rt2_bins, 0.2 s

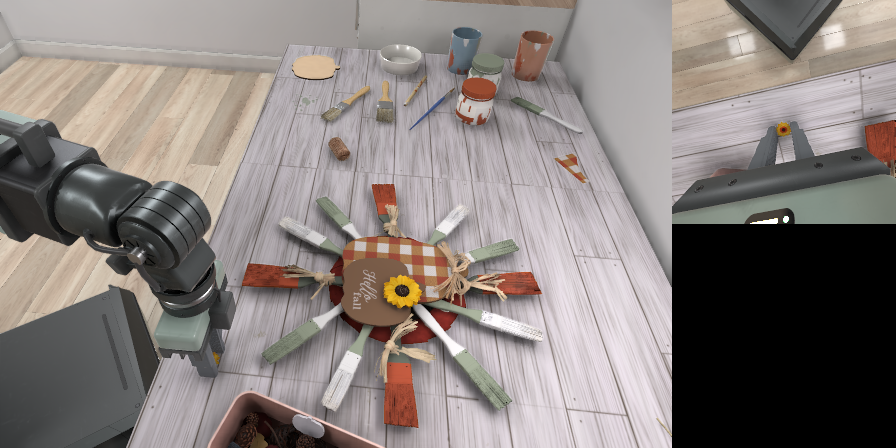R 385 -446 773, -1 0 -100, 60 80 0, 24. Camera 361 -790 1350, 37 59 -72, 85 -52 2

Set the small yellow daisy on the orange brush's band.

0 128 128 137 128 128 128 205
